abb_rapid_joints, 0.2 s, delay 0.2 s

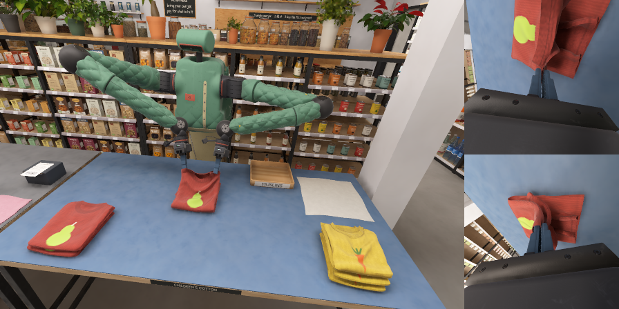R joints 113 22 -127 129 -128 54 30, 622 42 118, 47 22 -86, -88 1 -48, 2. L joints 92 60 -106 136 52 -67 -7, 625 197 118, 47 -14 -87, -88 1 -47, 4. Torso joints 654. Base. Camera 1505 323 711, -87 -5 -49, -9 100 5
T_ROB_R: MoveAbsJ [112.7,22.3,-126.6,129.2,-128.4,53.8,30.0], vmax, fine, tool0;
T_ROB_R: g_MoveTo 2.0;
T_ROB_L: MoveAbsJ [91.9,59.7,-106.1,136.1,51.9,-66.9,-6.7], vmax, fine, tool0;
T_ROB_L: g_MoveTo 4.4;
Set_torso [653.9];
Set_base [0.0,0.0,0.0];

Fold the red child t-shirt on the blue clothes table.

T_ROB_R: MoveAbsJ [108.0,20.9,-127.7,131.5,-139.0,59.6,36.8], vmax, fine, tool0;
T_ROB_R: g_MoveTo 0.0;
T_ROB_L: MoveAbsJ [87.2,60.5,-108.2,138.8,40.2,-66.8,-1.8], vmax, fine, tool0;
T_ROB_L: g_MoveTo 0.0;
Set_torso [655.6];
